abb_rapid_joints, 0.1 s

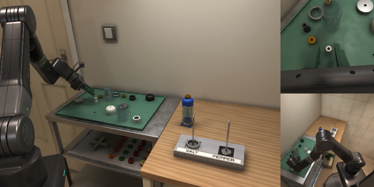R joints -85 54 84 -56 50 120, 290 573 71, 64 6 -76, 9 -100 1, 30. Torso joints 475. Base. Camera 364 -651 603, 14 89 -43, 98 -19 -7
MoveAbsJ [-84.8,54.2,83.7,-56.1,49.9,120.1], vmax, fine, tool0;
g_MoveTo 30.4;
Set_torso [474.8];
Set_base [0.0,0.0,0.0];

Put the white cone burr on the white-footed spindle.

MoveAbsJ [-84.7,54.1,83.8,-56.2,49.8,120.1], vmax, fine, tool0;
Set_base [-0.1,0.0,0.0];
